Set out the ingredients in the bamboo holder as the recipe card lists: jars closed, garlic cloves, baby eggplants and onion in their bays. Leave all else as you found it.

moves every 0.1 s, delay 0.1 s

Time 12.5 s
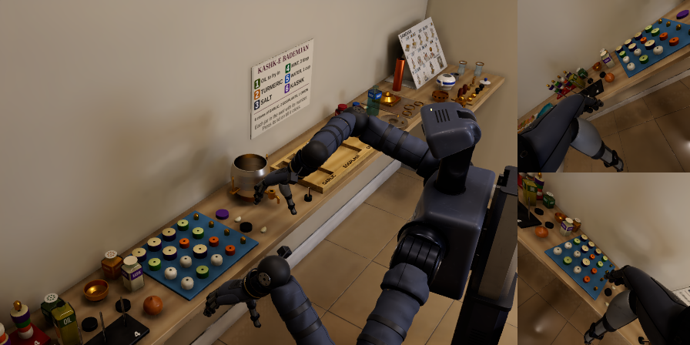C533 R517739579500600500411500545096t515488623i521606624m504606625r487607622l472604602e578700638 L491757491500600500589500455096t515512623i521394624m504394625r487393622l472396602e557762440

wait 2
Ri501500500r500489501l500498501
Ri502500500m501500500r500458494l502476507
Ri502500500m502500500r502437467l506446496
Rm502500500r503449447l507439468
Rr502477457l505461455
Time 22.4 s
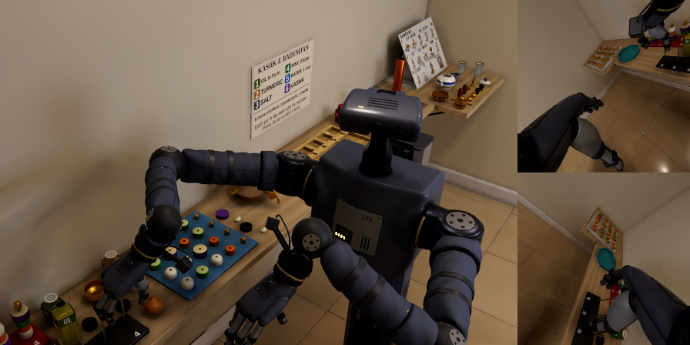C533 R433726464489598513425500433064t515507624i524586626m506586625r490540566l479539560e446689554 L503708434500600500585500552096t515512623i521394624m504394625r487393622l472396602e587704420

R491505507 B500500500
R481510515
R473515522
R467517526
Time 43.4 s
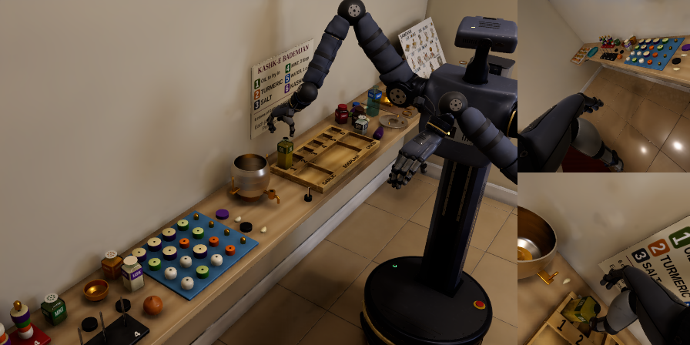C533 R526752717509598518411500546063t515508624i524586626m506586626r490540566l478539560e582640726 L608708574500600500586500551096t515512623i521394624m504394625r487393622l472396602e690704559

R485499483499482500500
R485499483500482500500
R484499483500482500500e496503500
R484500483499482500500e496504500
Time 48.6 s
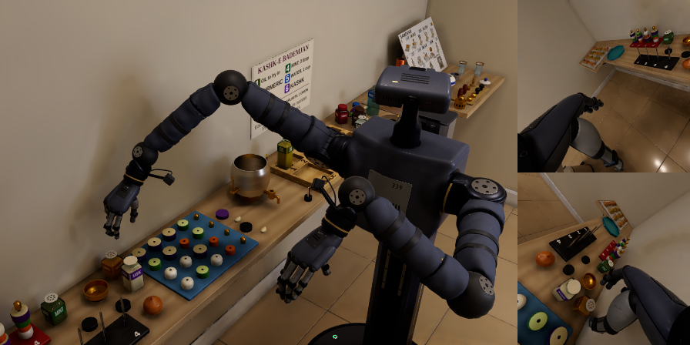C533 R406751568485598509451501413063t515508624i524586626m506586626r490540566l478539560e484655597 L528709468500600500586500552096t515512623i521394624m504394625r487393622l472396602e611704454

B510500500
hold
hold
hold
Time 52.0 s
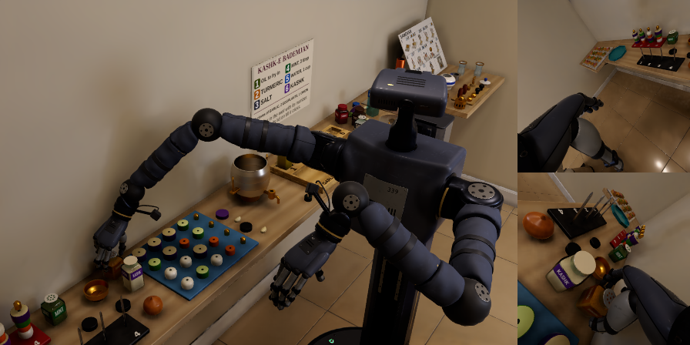C533 R395784570484598508454500411063t515508624i524586626m506586626r490540566l478539560e468683598 L525708464500600500586500552096t515512623i521394624m504394625r487393622l472396602e608704450

Rt500505500i500496500m500495500
Rt500504500i500495500m500495500
Rt500504500i500495500m500495500
Rt500504500i500495500m500494500
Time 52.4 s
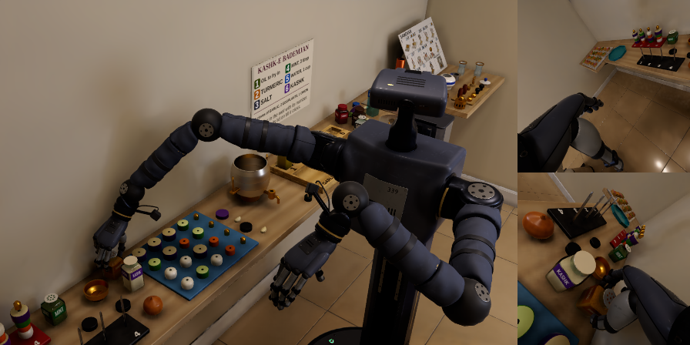C533 R395784570484598508454500411053t515513624i524581626m506580626r490540566l478539560e468684598 L525708464500600500586500552096t515512623i521394624m504394625r487393622l472396602e608704450

Rt500504500i500495500m500499500
Rt500501500i500499500m500499500
Rt500512498i499494499m500494498r500500499l501501499
Rt502524495i498489498m500488496r500500497l501500497
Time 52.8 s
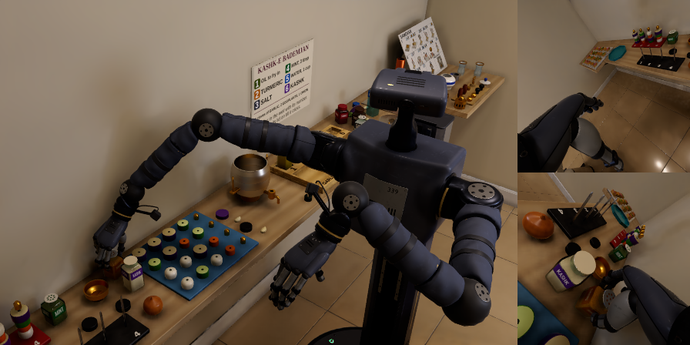C533 R395784570484598508454500411048t515514625i524577626m506577626r490540566l478539560e468684598 L525708464500600500586500552096t515512623i521394624m504394625r487393622l472396602e608704450

Rt502532492i498484497m500484495l501500497
Rr500500497l501500497
Rt502532491i499482496m499483495r500500497l501501497
hold
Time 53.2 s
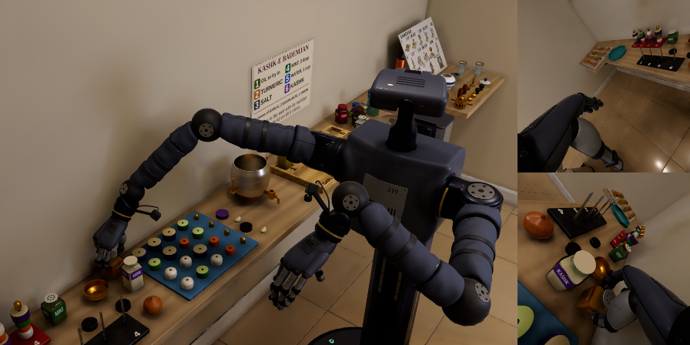C533 R395784570485598508454500411044t515517624i524576625m506576625r490540563l479539557e468684598 L525708464500600500586500552096t515512623i521394624m504394625r487393622l472396602e608704450

Rr500500497l500500498
R500498500r500501497l500500498
R501489500
R502478500
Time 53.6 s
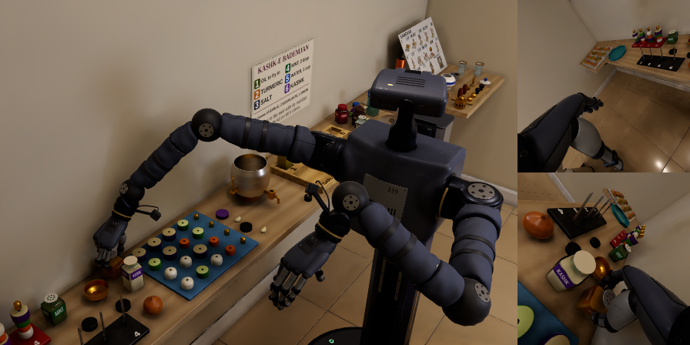C533 R395784571485598508454500411044t515517624i524576625m506576625r490540559l479540554e468684598 L525708464500600500586500552096t515512623i521394624m504394625r487393622l472396602e608704450

R505467503t503532491r500501498l500501499
R511459507500501500500
R520458513500504500500
R528465519500507500500r500501499l500501499
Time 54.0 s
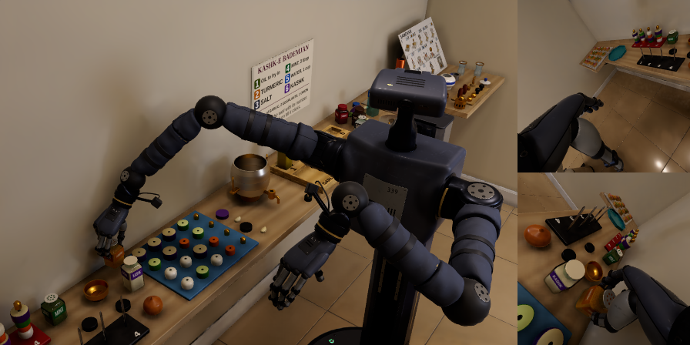C533 R397771572484598508454500411044t515517624i524576625m506576625r490541557l478541552e472672600 L525708464500600500586500552096t515512623i521394624m504394625r487393622l472396602e608704450

R530477519500512500500
R529489516500516499500
R527496513500517499500
R525499511501518500500
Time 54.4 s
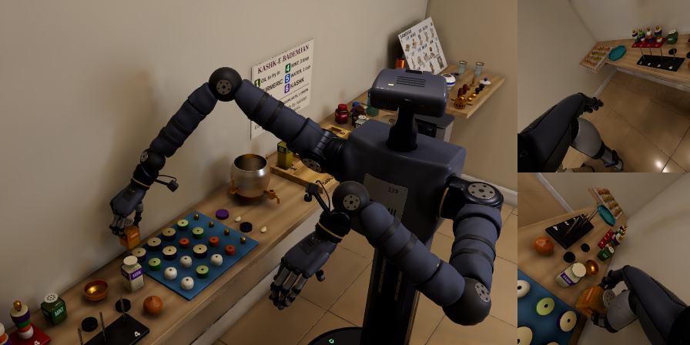C533 R409760580486598510439499421044t515517624i524576625m506576625r490542556l478542551e482656610 L525708464500600500586500552096t515512623i521394624m504394625r487393622l472396602e608704450

R525500510501518500500
R525500510500518499500
R525500511500518499500
R524500510500517500500
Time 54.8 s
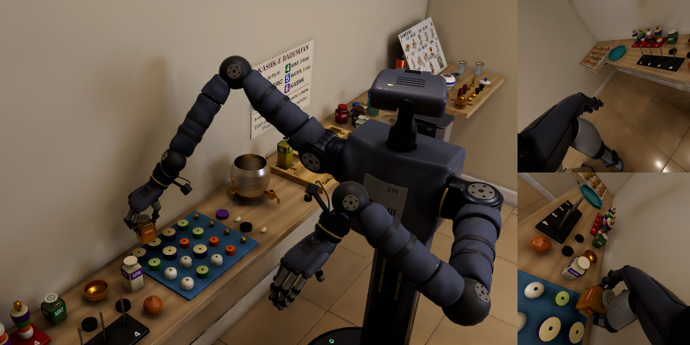C533 R420760585490599514420500441044t515517624i524576625m506576625r490542556l478542551e488654625 L525708464500600500586500552096t515512623i521394624m504394625r487393622l472396602e608704450

R522499509500517500500
R518498507501518500500
R512495503501518500500
R506492499500518500500
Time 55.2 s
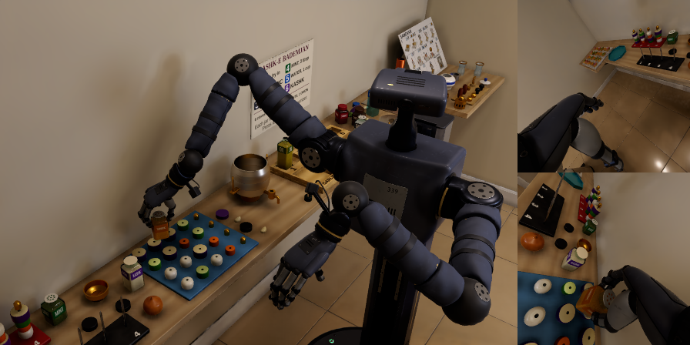C533 R430760589493599516407499464044t515517624i524576625m506576625r490542556l478542551e492657635 L525708464500600500586500552096t515512623i521394624m504394625r487393622l472396602e608704450

R499490497500517499500
R495489495500517499500
R493487493501518500500
R492487492500518500500
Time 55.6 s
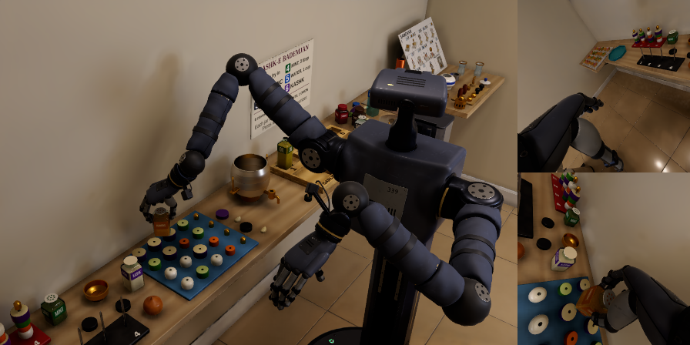C533 R430756588499599517400500491044t515517624i524576625m506576625r490542556l478542551e491656632 L525708464500600500586500552096t515512623i521394624m504394625r487393622l472396602e608704450

R492486492500518500500
R492484493500517500500
R492483493500517500500
R492482493500518500500
